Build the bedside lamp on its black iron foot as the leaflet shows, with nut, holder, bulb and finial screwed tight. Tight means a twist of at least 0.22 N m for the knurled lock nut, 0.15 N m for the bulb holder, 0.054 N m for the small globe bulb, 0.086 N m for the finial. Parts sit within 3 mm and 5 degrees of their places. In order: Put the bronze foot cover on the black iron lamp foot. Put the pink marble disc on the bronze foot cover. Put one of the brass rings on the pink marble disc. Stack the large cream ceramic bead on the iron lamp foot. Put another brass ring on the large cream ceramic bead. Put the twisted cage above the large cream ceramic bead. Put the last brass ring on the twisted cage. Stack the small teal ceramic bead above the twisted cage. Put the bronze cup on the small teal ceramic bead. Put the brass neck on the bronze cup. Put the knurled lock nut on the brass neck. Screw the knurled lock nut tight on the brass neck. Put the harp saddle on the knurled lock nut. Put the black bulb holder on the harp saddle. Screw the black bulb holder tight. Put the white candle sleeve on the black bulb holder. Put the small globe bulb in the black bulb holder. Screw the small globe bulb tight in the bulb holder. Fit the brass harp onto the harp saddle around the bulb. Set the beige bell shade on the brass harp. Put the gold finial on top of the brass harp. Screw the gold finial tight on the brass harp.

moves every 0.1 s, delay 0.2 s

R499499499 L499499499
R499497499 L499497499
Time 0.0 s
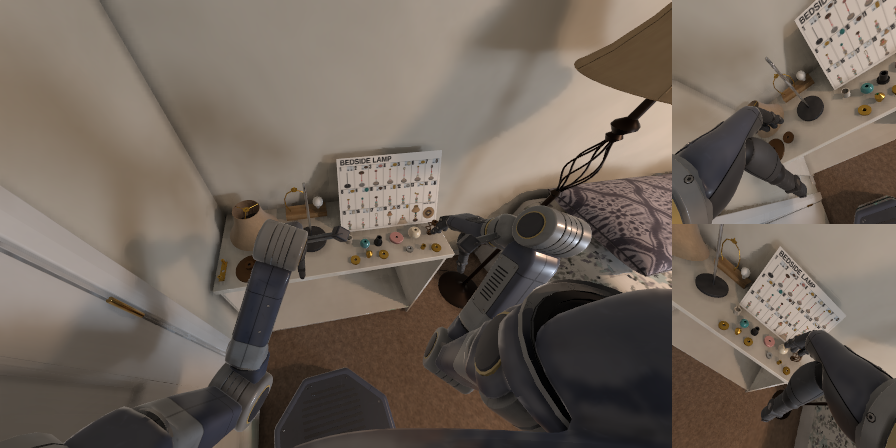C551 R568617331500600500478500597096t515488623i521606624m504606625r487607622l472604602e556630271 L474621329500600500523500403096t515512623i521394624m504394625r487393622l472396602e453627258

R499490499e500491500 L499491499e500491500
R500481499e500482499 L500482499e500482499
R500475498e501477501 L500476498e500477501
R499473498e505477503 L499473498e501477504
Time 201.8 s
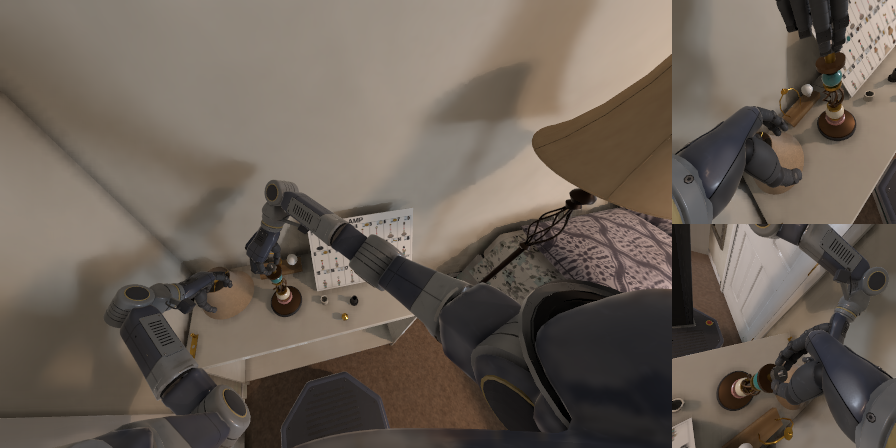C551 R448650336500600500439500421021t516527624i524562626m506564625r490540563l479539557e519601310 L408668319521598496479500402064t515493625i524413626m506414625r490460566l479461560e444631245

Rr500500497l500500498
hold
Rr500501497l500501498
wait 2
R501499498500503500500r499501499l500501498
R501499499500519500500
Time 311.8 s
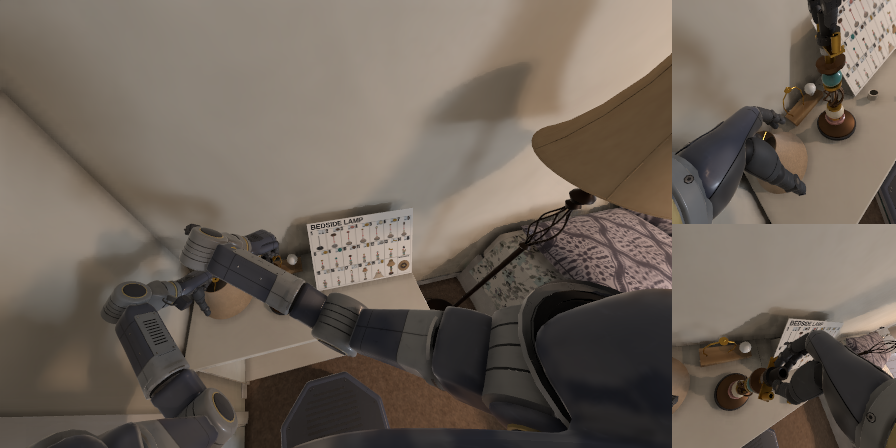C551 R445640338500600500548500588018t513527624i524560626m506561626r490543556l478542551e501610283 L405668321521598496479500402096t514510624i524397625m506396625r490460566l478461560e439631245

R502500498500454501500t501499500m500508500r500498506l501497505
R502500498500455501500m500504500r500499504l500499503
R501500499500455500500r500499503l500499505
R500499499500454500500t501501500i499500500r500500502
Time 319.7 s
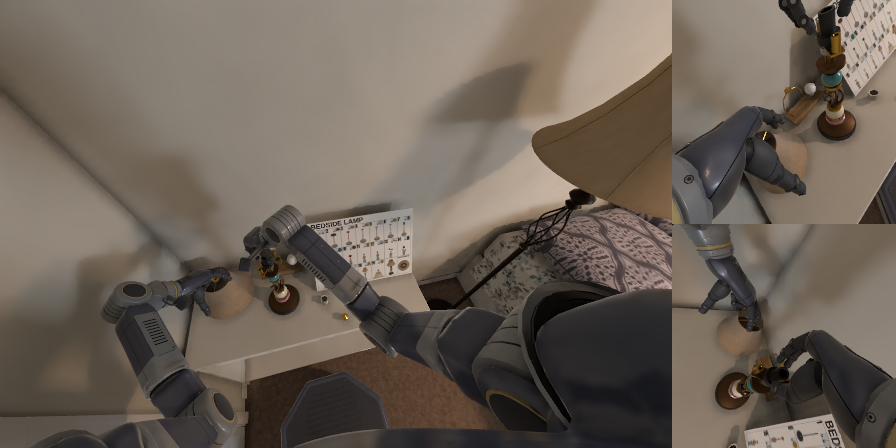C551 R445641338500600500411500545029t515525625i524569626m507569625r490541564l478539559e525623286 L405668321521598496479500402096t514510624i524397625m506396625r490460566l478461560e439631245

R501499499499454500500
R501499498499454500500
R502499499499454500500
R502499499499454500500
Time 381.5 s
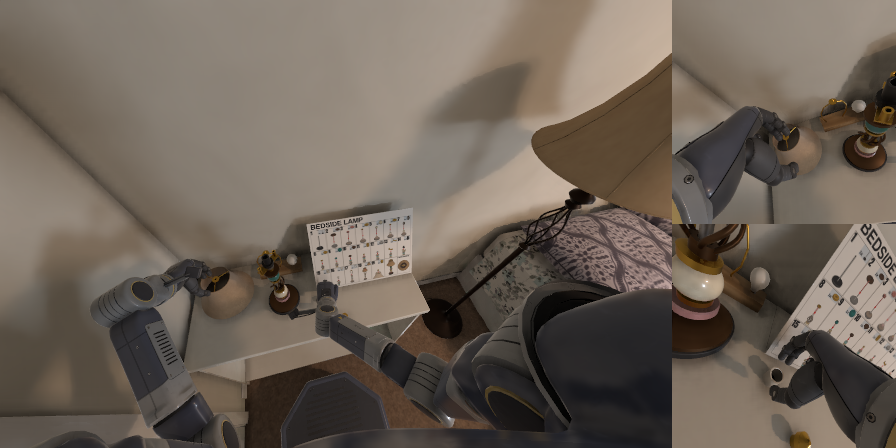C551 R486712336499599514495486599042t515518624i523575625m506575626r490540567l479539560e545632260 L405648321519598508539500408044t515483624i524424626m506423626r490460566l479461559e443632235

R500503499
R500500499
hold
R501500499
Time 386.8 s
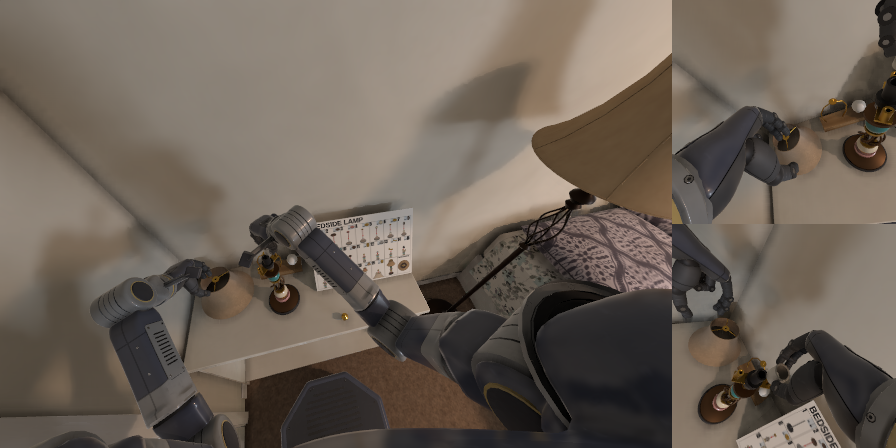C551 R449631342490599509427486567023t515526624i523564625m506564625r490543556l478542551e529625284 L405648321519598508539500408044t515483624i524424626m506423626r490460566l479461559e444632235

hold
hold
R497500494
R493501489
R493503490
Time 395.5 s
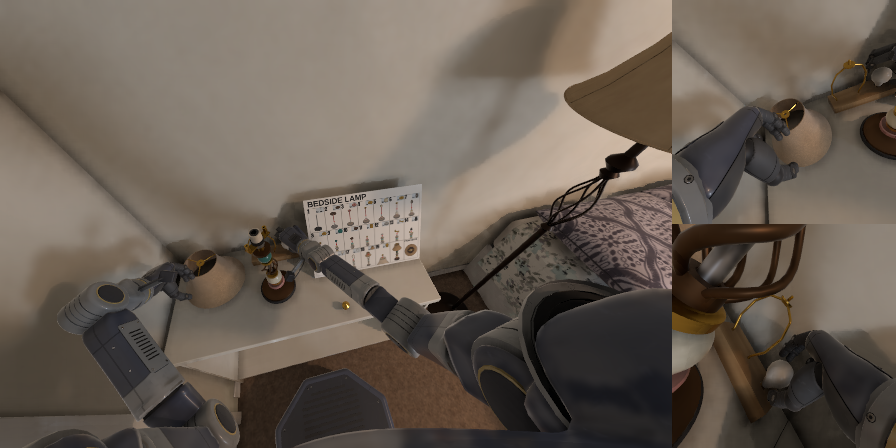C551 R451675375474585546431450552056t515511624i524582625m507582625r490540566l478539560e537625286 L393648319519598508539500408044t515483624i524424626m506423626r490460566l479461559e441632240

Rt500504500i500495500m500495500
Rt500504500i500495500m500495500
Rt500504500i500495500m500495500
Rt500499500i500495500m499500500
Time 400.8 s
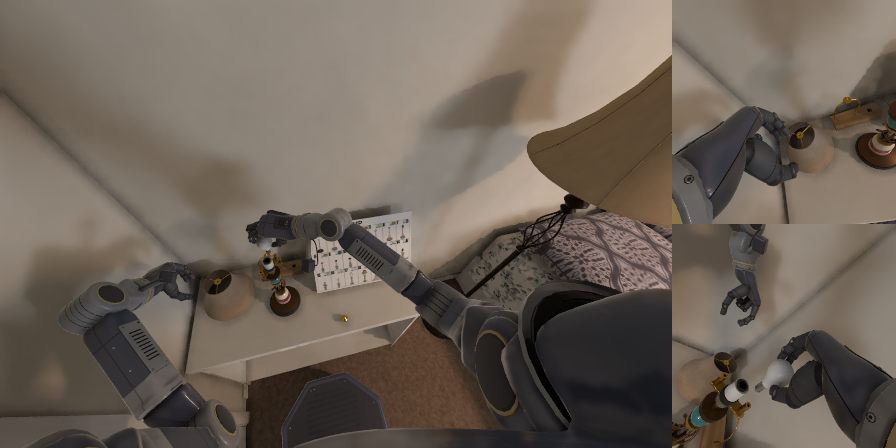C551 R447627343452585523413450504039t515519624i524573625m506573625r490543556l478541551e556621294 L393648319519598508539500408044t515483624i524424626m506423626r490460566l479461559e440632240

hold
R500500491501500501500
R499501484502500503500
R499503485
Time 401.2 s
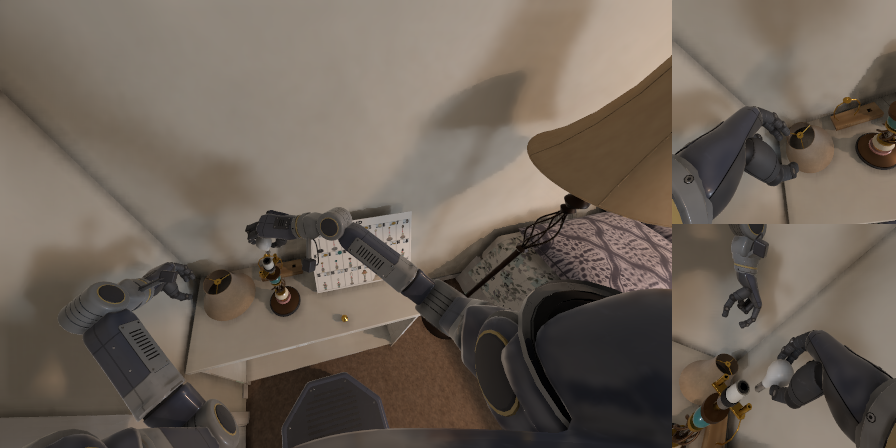C551 R447627343452585522413450503039t515519624i524573625m506573625r490543556l478541551e556621294 L393648319519598508539500408044t515483624i524424626m506423626r490460566l479461559e441632240

R500504491501500501500
R501506496501500501500
R501507499
R501507499
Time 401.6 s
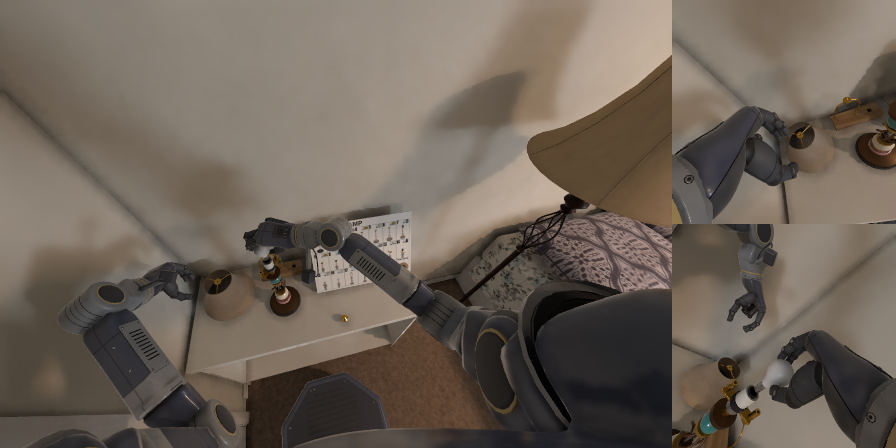C551 R446628338450583524415448502039t515519624i524573625m506573625r490543556l478541551e557624289 L393648319519598508539500408044t515483624i524424626m506423626r490460566l479461559e441632241

R501506499
R501505499
hold
hold
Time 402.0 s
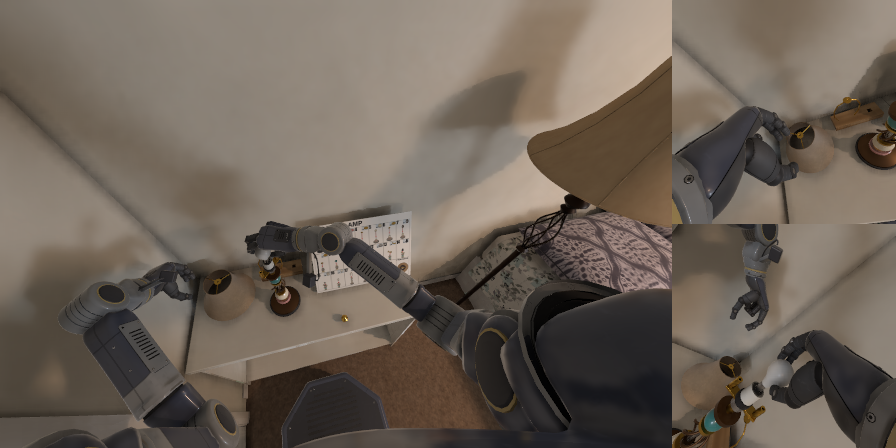C551 R446632338449583524415447502039t515519624i524573625m506573625r490543556l478541551e557625286 L393648319519598508539500408044t515483624i524424626m506423626r490460566l479461559e441632240

hold
hold
R501501499
R501502499
R501502499
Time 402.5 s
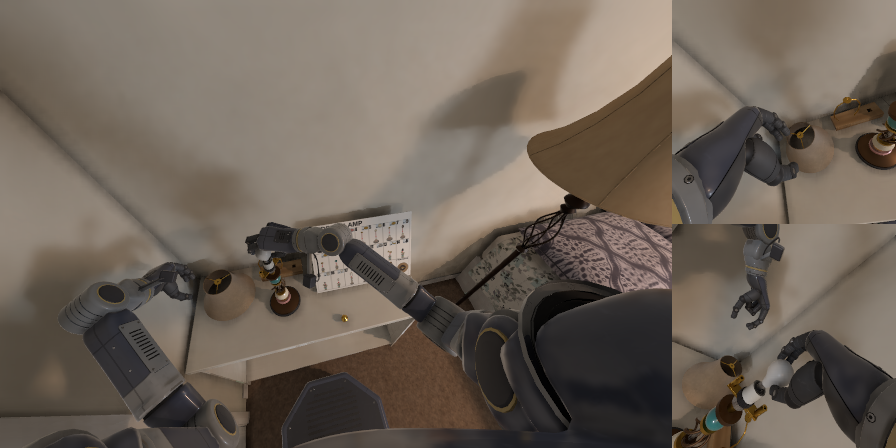C551 R447632338449583524415447502039t515519624i524573625m506573625r490543556l478541551e557625286 L393648319519598508539500408044t515483624i524424626m506423626r490460566l479461559e441632240

hold
hold
R501500498500505500500
R500500497500511500500
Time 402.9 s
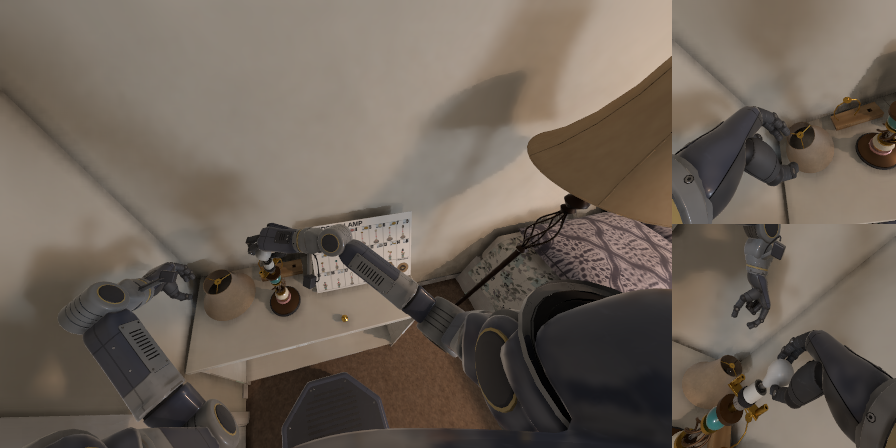C551 R447633338449583524415447502039t515520624i524573626m506574626r490543556l478541551e557625286 L394648319519598508539500408044t515483624i524424626m506423626r490460566l479461559e441632240

R500500497500517500500
R499500496500522500500
R499500496500524500500
R499500496500524500500
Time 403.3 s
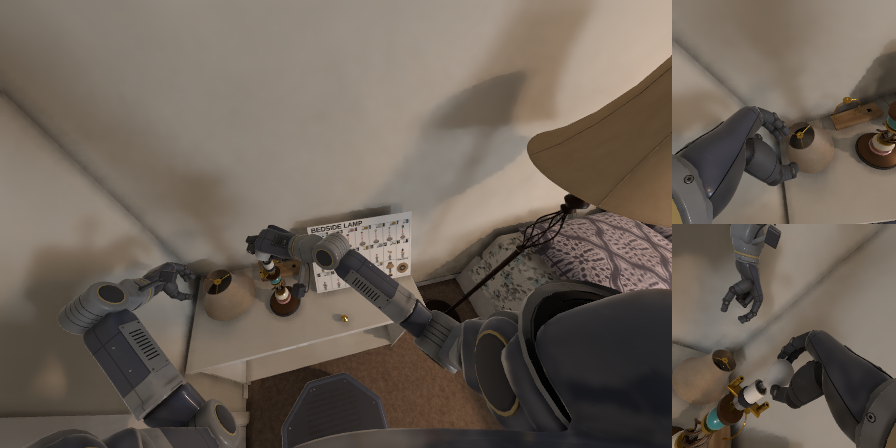C551 R446633338454583532416447515039t514520624i524573626m506574626r490543556l478541551e554628279 L393648319519598508539500408044t515483624i524424626m506423626r490460566l479461559e441632240

R499501497500524499500t502510499i500493499m500492498
R499501497500525499500
R498502497500528500500 L501499499
R497501497500532500500
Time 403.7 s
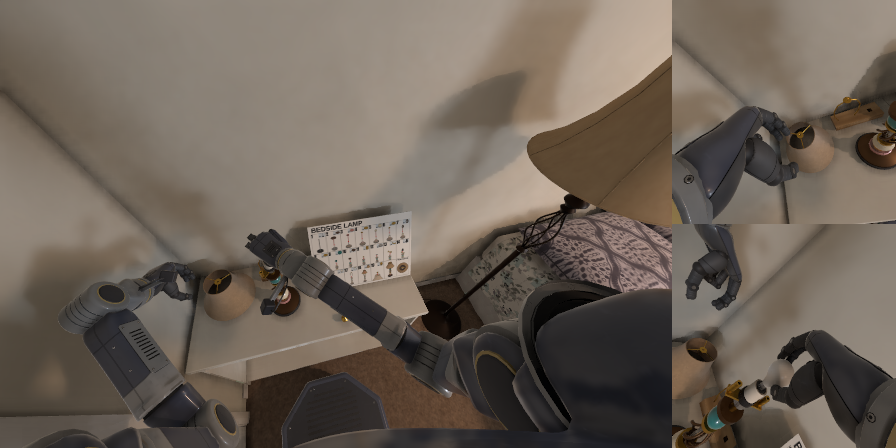C551 R446633338471583547429448547039t514520624i524573626m506574626r490543556l478541551e547631270 L393648319519598508539500408044t515483624i524424626m506423626r490460566l479461559e441632241

R497501498501536500500
R496501499501538500500
R498500498501526500500
R499499498500511500500t503510498
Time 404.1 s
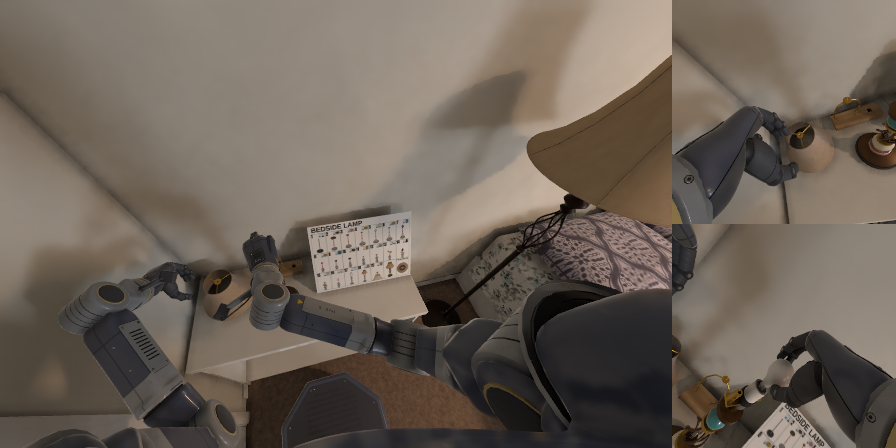C551 R445634338496583556460447575038t514520624i525573626m506574626r490543556l478541551e536629277 L393648319519598508539500408044t515483624i524424626m506423626r490460566l479461559e440632241

hold
hold
Rt503509499i499495499m500493498
R500500498500499500500t500504500i499498500m500497500
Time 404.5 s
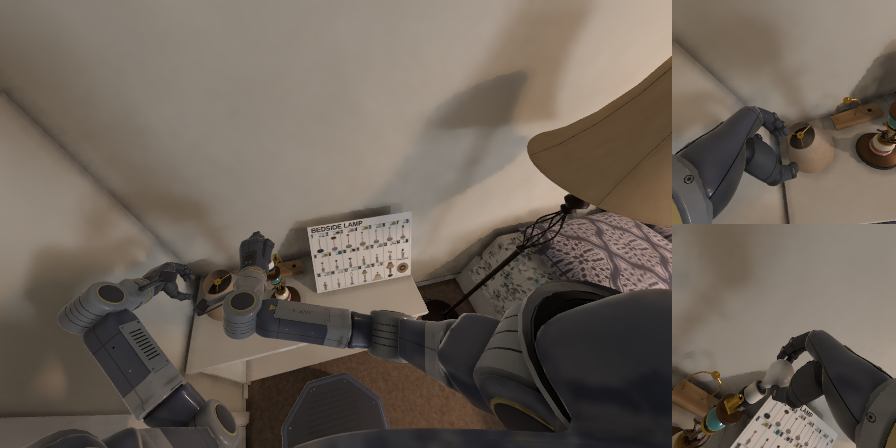C551 R446633337506583556473447581039t515519624i525573626m506574626r490543556l478541551e527625281 L394648319519598508539500408044t515483624i524424626m506423626r490460566l479461559e441632240

Rt499499500i500501500m500501500
R501500498499497500500t499498500i500502500m500502500
R503500500494480498500t500497500i500503500m500503500
R504499502489462497500t500496500i500504500m500503500
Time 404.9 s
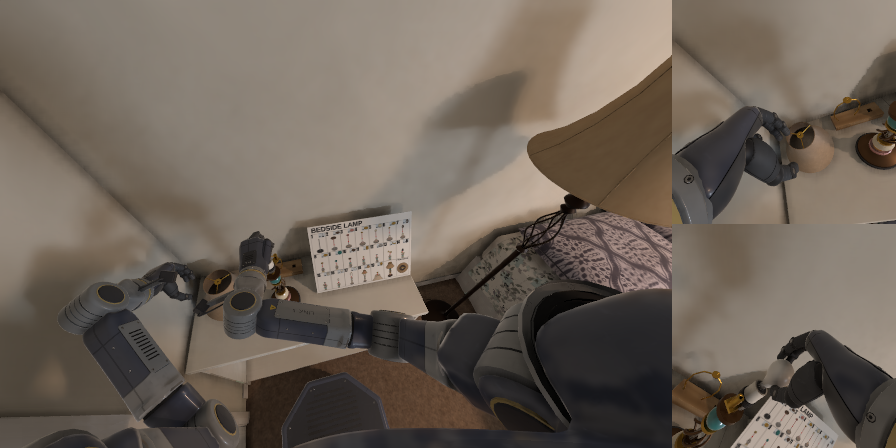C551 R445633337505583556472448580041t514518624i524574626m506575626r490543556l478541551e527625281 L393648319519598508539500408044t515483624i524424626m506423626r490460566l479461559e441632240

R506496503490460498500t500495500i500506500m500505500r500498504l500499502
R505495503492465499500t500497500m500503500l501498505
R503497503492468497500m500502499r500498507
R501498503493467495500i499500500m500500499r500500504l500499503
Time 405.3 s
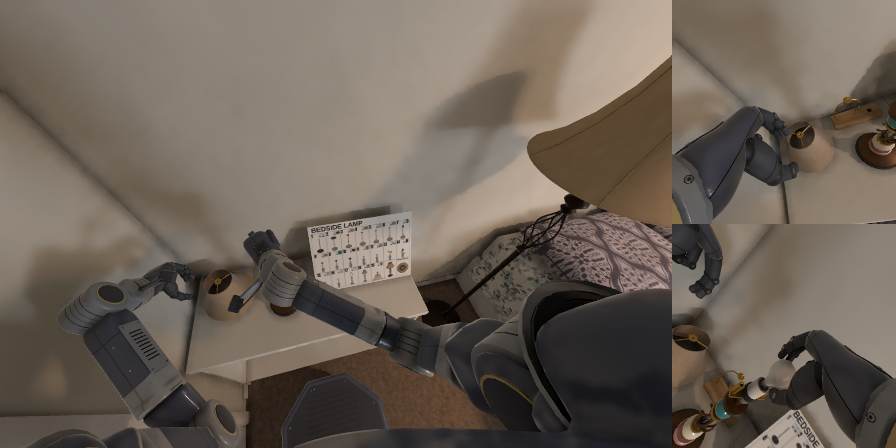C551 R446634338487589543438459567049t514515624i524578626m506579626r490543556l478541552e539629277 L394648319519598508539500408044t515483624i524424626m506423626r490460566l479461559e441632241

R501498503493466494500r500500504l500500502e500490526
R502498503493464493500r500500502l500500502e492487529
R500498501494459492500r500500502
R500497501495455490500r500500502l500500502
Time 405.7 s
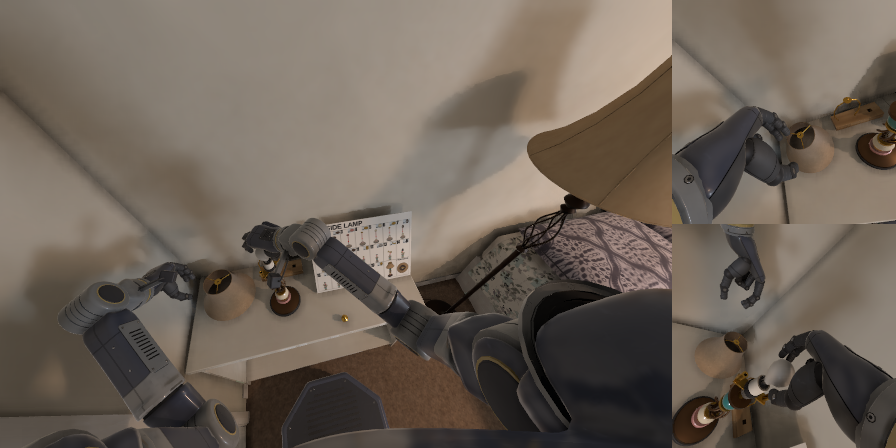C551 R446634338477595520408472527052t514513624i524580626m506581625r490541563l478539557e542626285 L393648319519598508539500408044t515483624i524424626m506423626r490460566l479461559e441632240

R500497502496453487500
R499497501498453487500r500499501l501500501
R498497500500455488500r500499501
R499497498502460489500
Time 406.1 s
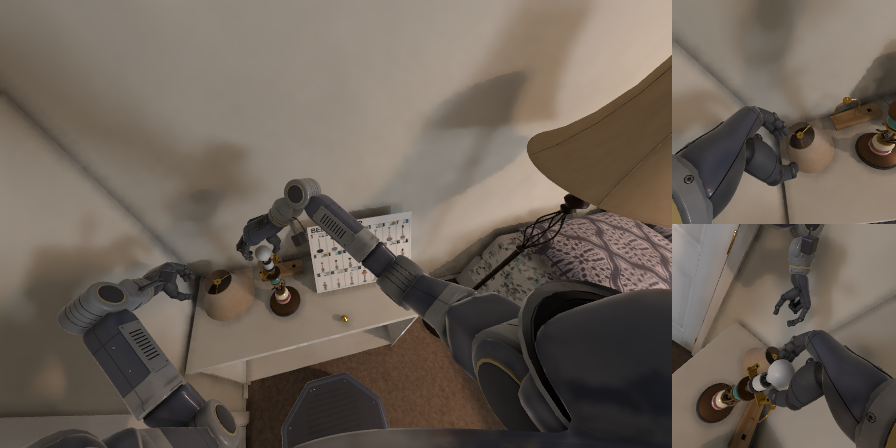C551 R445634338488599501408489463052t514513624i523580626m506581625r490541565l478539559e535613305 L393648318519598508539500408044t515483624i524424626m506423626r490460566l479461559e440632240

R500497498502477494500
R502498499501493498500
hold
R503499500500500500500
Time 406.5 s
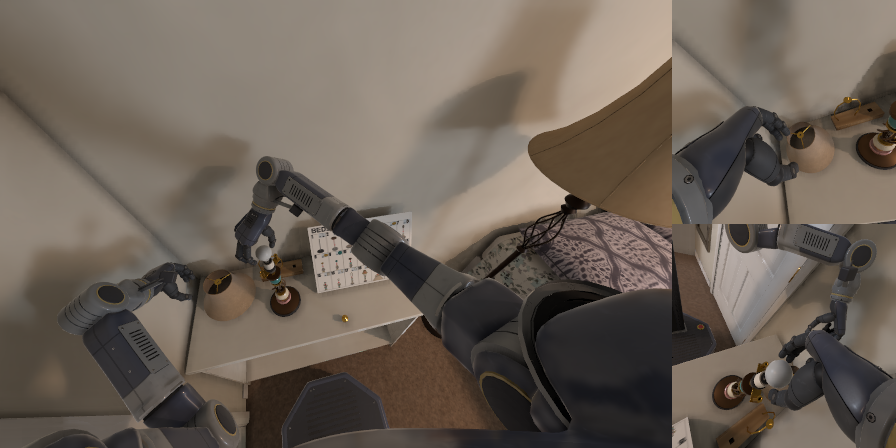C551 R445633338500600500433500426052t514513624i523580626m506581625r490540566l479539559e521595315 L394648318519598508539500408044t515483624i524424626m506423626r490460566l479461559e441632240

hold
hold
Rt501505500i500495500m500495500
hold
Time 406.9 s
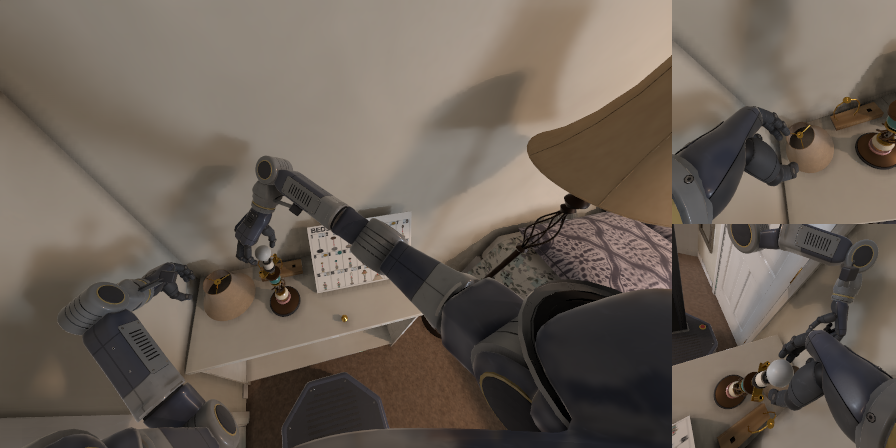C551 R445633338500600500434500425052t514513624i523580626m506581625r490540566l479539559e520594316 L393648318519598508539500408044t515483624i524424626m506423626r490460566l479461559e441632240

Rt500505500i500495500m500495500
Rt500504500i500494500m500495500
Rt500499500i500494500m500495500
Ri500498500m500495500
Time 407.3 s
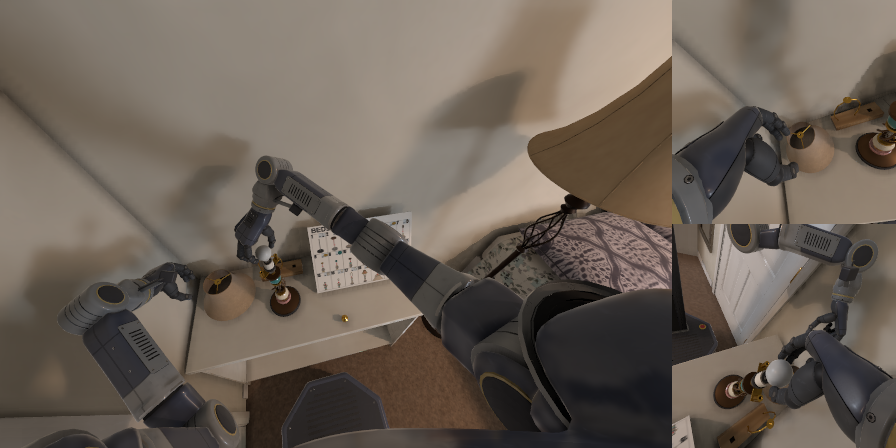C551 R445633338500600500434500425043t515517625i523575626m506575625r490540566l479539559e520594316 L394648318519598508539500408044t515483624i524424626m506423626r490460566l479461559e441632240

Rt500502500i500497499m501500500
R502500499t501509499i500496499m500499500r500500499l500500499
Rt501513498i500494498m500497498r500500497l500500497
Rt501513498i499493499m500495498
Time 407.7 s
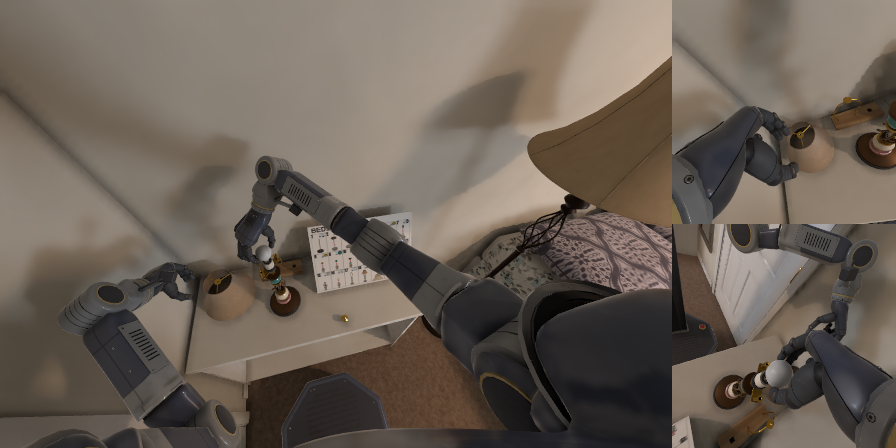C551 R445633338500600500434500425041t515516625i524573626m506572625r490540566l479539559e520594316 L394648318519598508539500408044t515483624i524424626m506423626r490460566l479461559e441632240

Ri499492498m500494498r500500497
Ri499491499r500500497l501501498
Rl501501498
Rr500500497l501501498
Rr500500497l500500498
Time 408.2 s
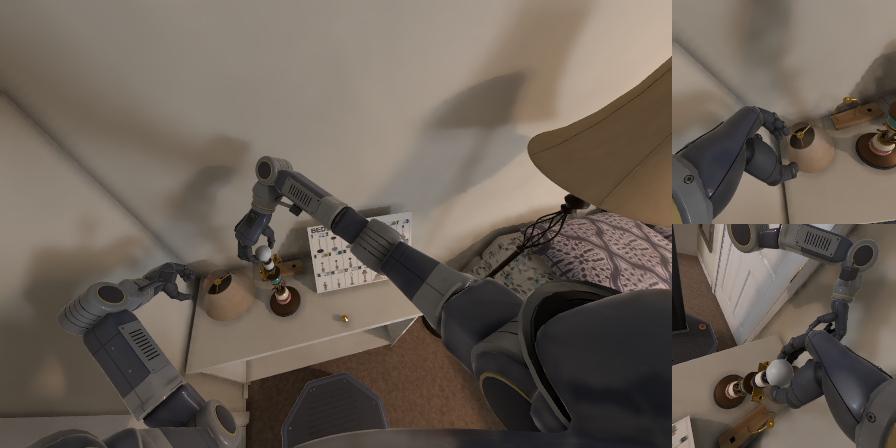C551 R445633338500600500434500425038t515518624i524572625m506572625r490540562l479540556e520594316 L394648318519598508539500408044t515483624i524424626m506423626r490460566l479461559e441632240

hold
Rt502512498i499492498r500501497l500500498
hold
R502499499500504500500
R502499499500521500500r499501499l500501499e519516497
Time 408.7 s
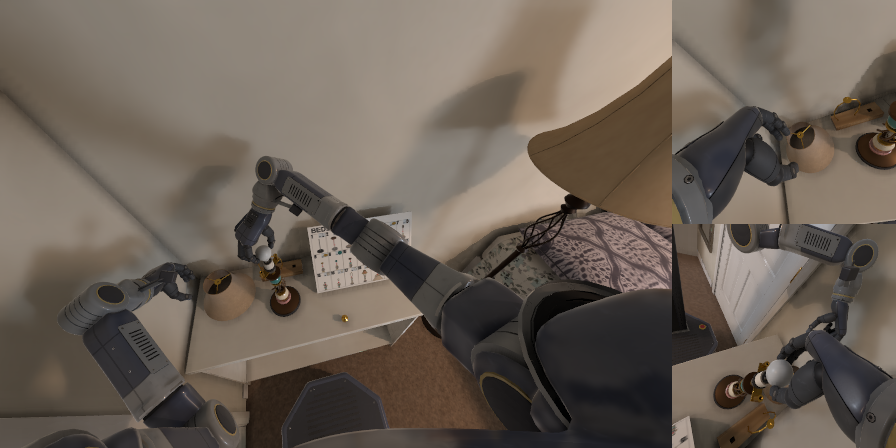C551 R445633338500600500434500425038t515518624i524572626m506572625r490540558l479540553e520594316 L394648318519598508539500408044t515483624i524424626m506423626r490460566l479461559e441632240

R502499499500538500500
R502499499500545501500
R502499499501546501500r500502499l500501499
R501499499501546500500
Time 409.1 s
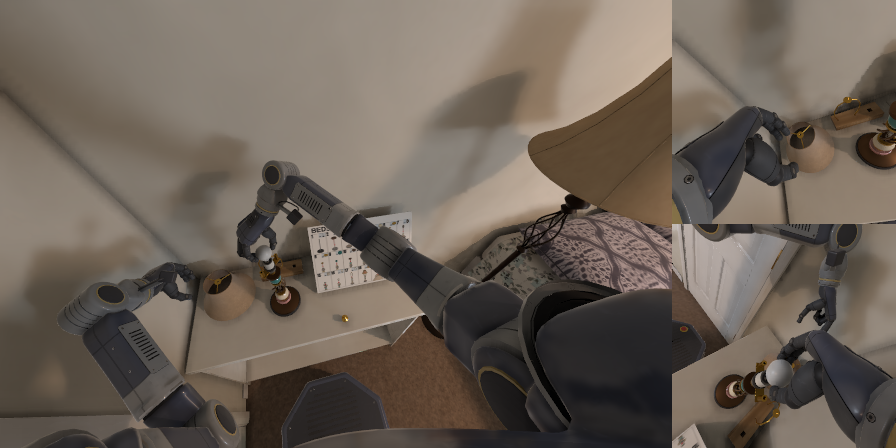C551 R446633338501600500414501448038t515518624i524572625m506571625r490541557l478541551e527601314 L394648318519598508539500408044t515483624i524424626m506423626r490460566l479461559e441632240

R501500498500546500500
R501500498500545500500
R501499499500545500500
R501499499501546500500
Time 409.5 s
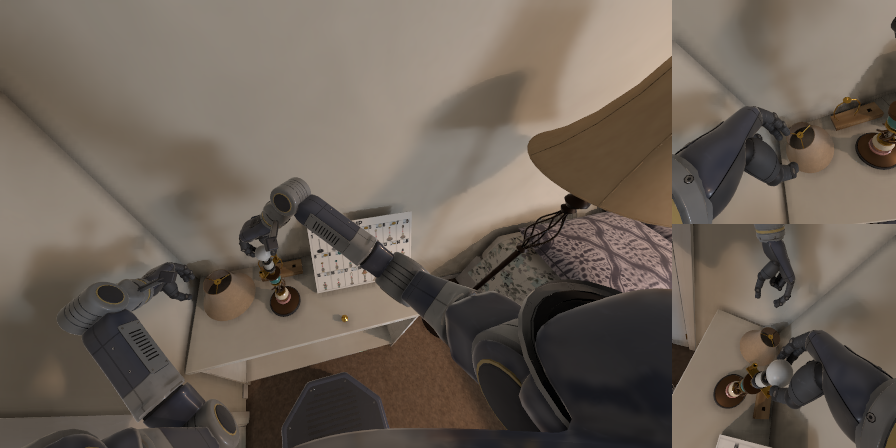C551 R445633338500600500401500516038t514518624i524572625m506572625r490543556l478542551e535613305 L394648318519598508539500408044t515483624i524424626m506423626r490460566l479461559e441632240

R500499498501546499500
R500499498501546499500
R500499499501546500500
R500499499501546500500e470488500
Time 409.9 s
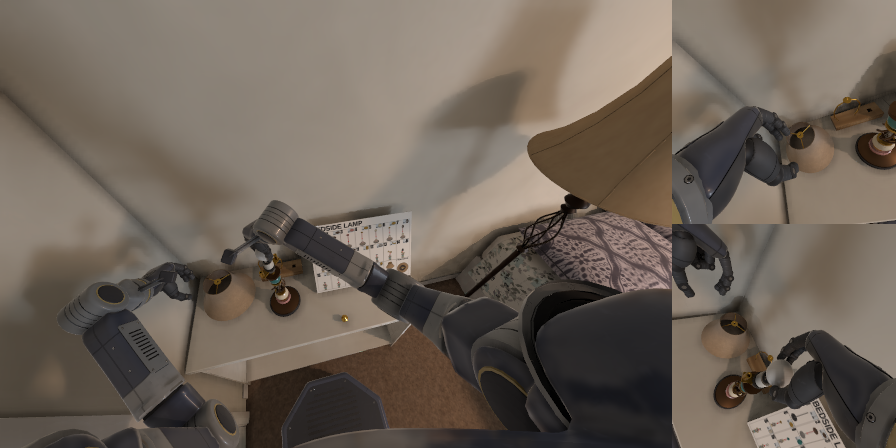C551 R446633338500600499428500569038t515518624i524572625m506572625r490543556l478542551e530617299 L393648318519598508539500408044t515483624i524424626m506423626r490460566l479461559e441632240

R500499499500546499500
R500499499500546499500
R500499498501541499500
R500499498501524499500t504513498i499493499m500496499
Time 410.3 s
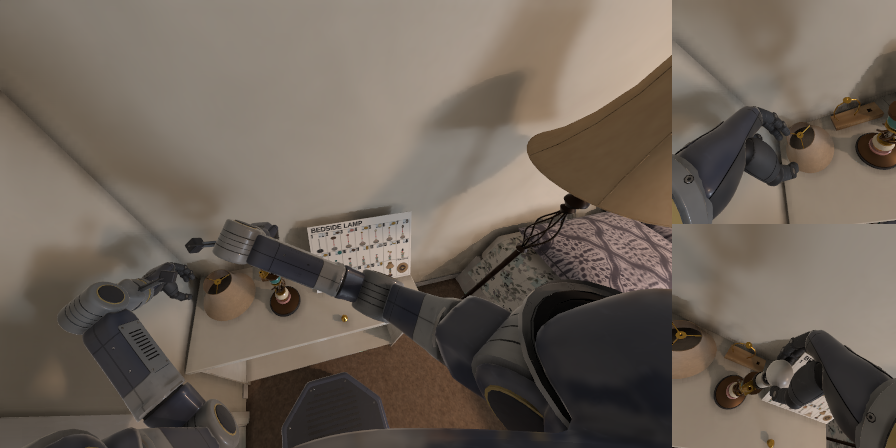C551 R446633339499600499498501600038t514518624i524571625m506571625r490543556l478542551e518613298 L393648319519598508539500408044t515483624i524424626m506423626r490460566l479461559e440632240

R500498499500508499500
hold
hold
R500499499t502509499i499495499m500497499
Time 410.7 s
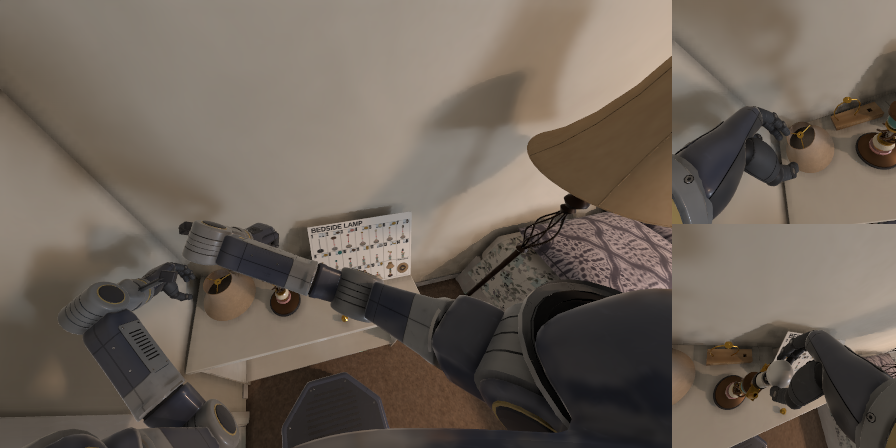C551 R446634339500600500536500593038t514518624i524571625m506571625r490543556l478542551e509608297 L394648319519598508539500408044t515483624i524424626m506423626r490460566l479461559e441632240

R500499499500499500500t500503500i500499500m500499500
Rt500499500i500501500m500501500
R500499499500497500500t500498500i500502500m500502500
R500499499500481500500t500497500i500503500m500504500
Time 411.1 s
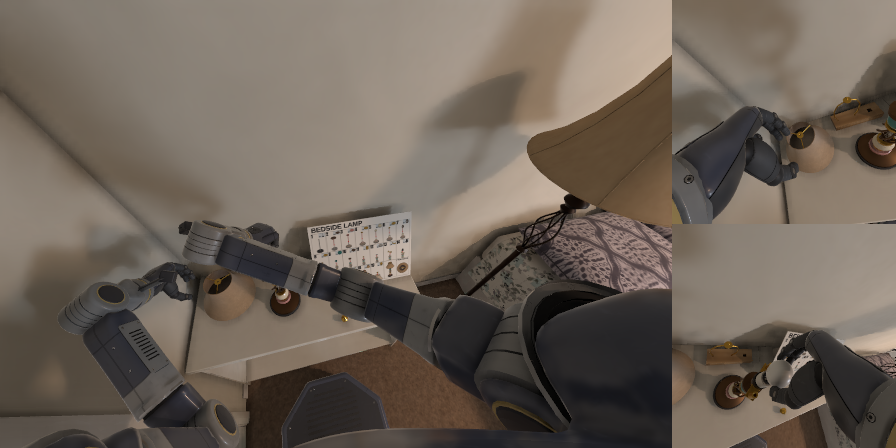C551 R446633339500600500536500593040t514517624i524572626m506572625r490543556l478542551e509608297 L393648319519598508539500408044t515483624i524424626m506423626r490460566l479461559e441632240

R500500499500463499500t500496500i500505500m500505500
R502500499500455499500i500507500m500506500r500499502l500499501
R502499499500454500500t501499500r500498506l501498505e536514505
R502499499499454501500r500498504l500498504
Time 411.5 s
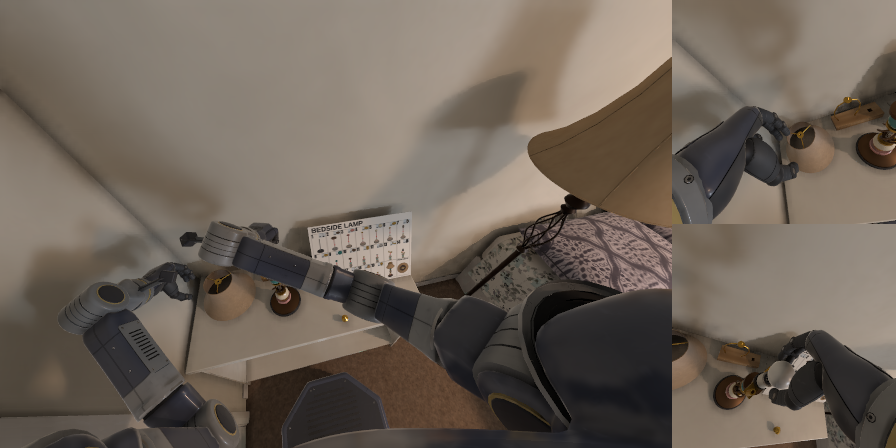C551 R446633339500600500509500600046t514514624i524575626m506576625r490543556l478542551e515612297 L394648319519598508539500408044t515483624i524424626m506423626r490460566l479461559e441632240

R501500499499454500500r500498507l501498506
R500500499500454500500r500499505
R501500498500454501500l501499504
R501499499499454501500r500500502
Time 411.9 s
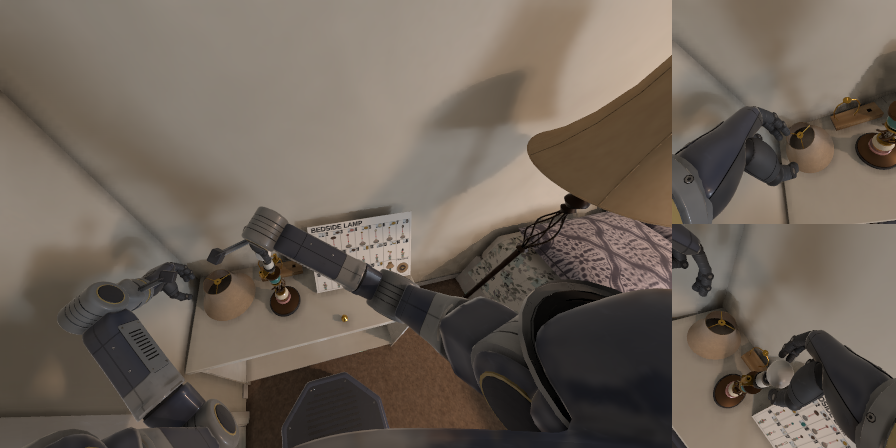C551 R445633338501600500435501576052t515513624i524581626m506580625r490540563l478539556e529616299 L393648319519598508539500408044t515483624i524424626m506423626r490460566l479461559e440632240

R501499500499454501500
R501499500499454501500
R502499499499455500500
R502499499499455500500
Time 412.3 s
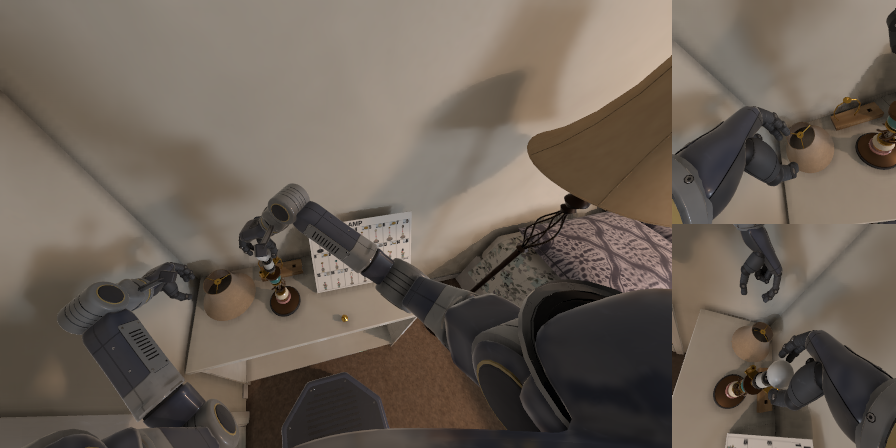C551 R445633338500600500401500516052t515513624i524581626m506580625r490540566l479539559e534614304 L393648319519598508539500408044t515483624i524424626m506423626r490460566l479461559e441632240

R501499499499454500500
R500499499500454500500
R501498498500457501500
R501498498500473501500
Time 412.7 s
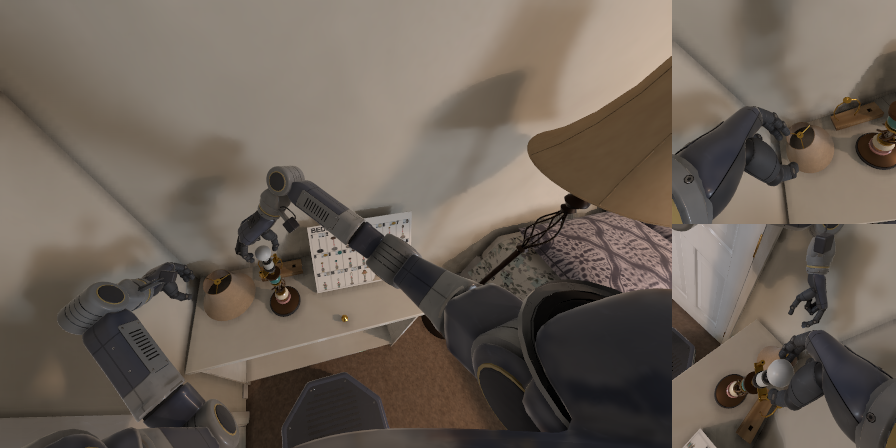C551 R445633338501600500414501449052t515513624i524581626m506580625r490540566l479539559e529603313 L393648318519598508539500408044t515483624i524424626m506423626r490460566l479461559e441632240

hold
R502499499500499500500
R503499499
Rt500504500i500496500m500496500
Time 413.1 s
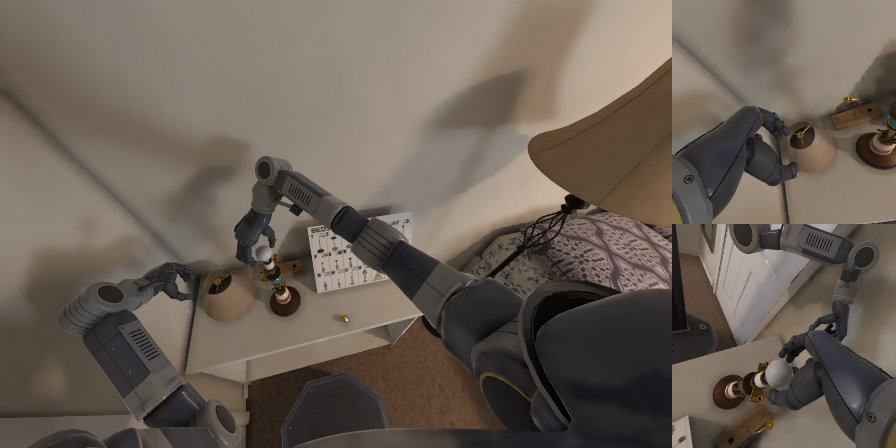C551 R445633338500600500435500424052t515513624i524581626m506580625r490540566l479539559e521594316 L394648318519598508539500408044t515483624i524424626m506423626r490460566l479461559e441632240

Rt500505500i500495500m500495500
Rt500505500i500495500m500495500
Rt500504500i500494500m500495500
Rt500499500i500494500m500495500
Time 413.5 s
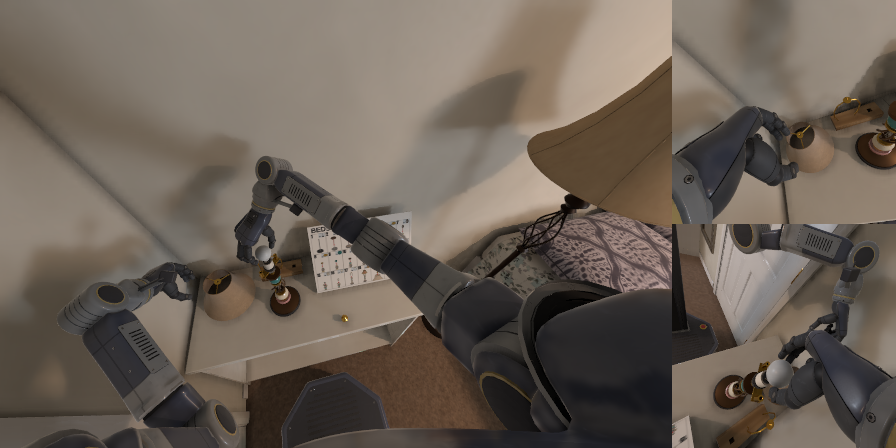C551 R445633338500600500435500424045t515517624i524577626m506576625r490540566l479539559e520594316 L394648318519598508539500408044t515483624i524424626m506423626r490460566l479461559e441632240

Rt500499500i500494500m500495500
Rt500501500i500498500m500499500
Rt500508499i499497499m500499499r500500499
Rt501513498i499496499m500498499r500500497l500500498
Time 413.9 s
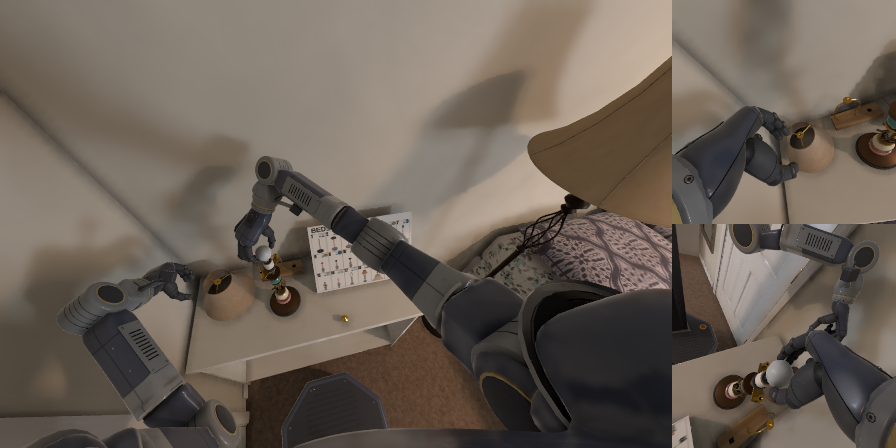C551 R445633338500600500435500424041t515516625i524572626m506572625r490540566l479539559e520594316 L394648318519598508539500408044t515483624i524424626m506423626r490460566l479461559e441632240

Rt501514498i499494499m500496499l501500497
Rt501512498r500500497
Rt501512498i499492498m500494498r500500497l501501497
hold
Rr500500497l500500498
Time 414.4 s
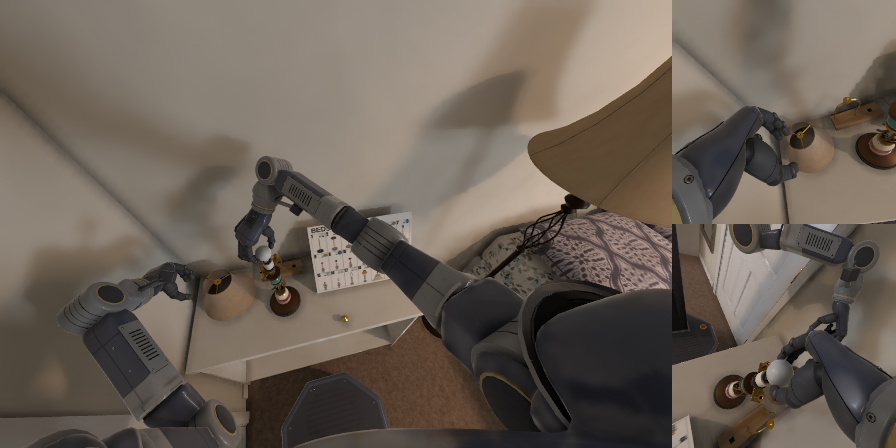C551 R445633338500600500435500424039t515519624i524572626m506573625r490540562l479539556e520594316 L394648318519598508539500408044t515483624i524424626m506423626r490460566l479461559e441632240

Rm500495499r500500497l500500498
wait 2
Rr500501498l500501498
R501499499500503500500
R501499499500518500500
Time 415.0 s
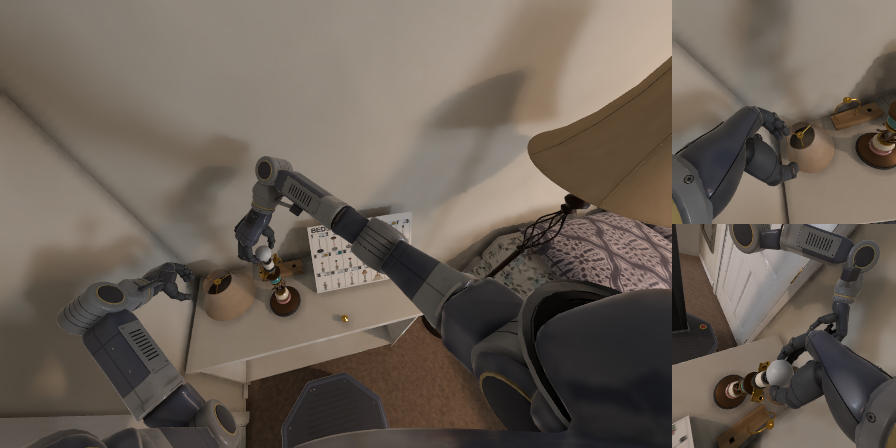C551 R445633338500600500435500424038t515518624i524572625m506572625r490540558l479539553e520594316 L394648318519598508539500408044t515483624i524424626m506423626r490460566l479461559e441632240

R501500499500535500500t500512498r499501499l500501499e528526493
R502500499500542501500
R502500499500543501500
R501500499500543500500r500502499l500501500
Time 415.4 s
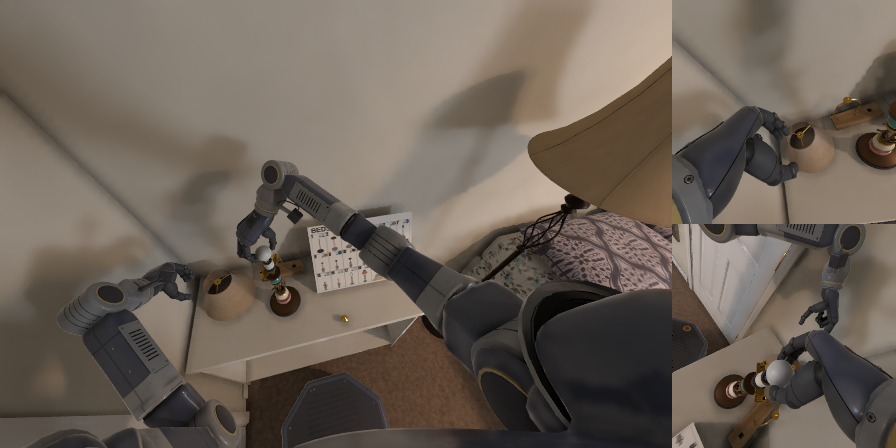C551 R445633338501600500422501438038t515518624i524572625m506572625r490541557l479540551e527600314 L394648318519598508539500408044t515483624i524424626m506423626r490460566l479461559e441632240

R500500499500543500500
R501500499500543500500
R501499499500543500500
R501499499500543500500
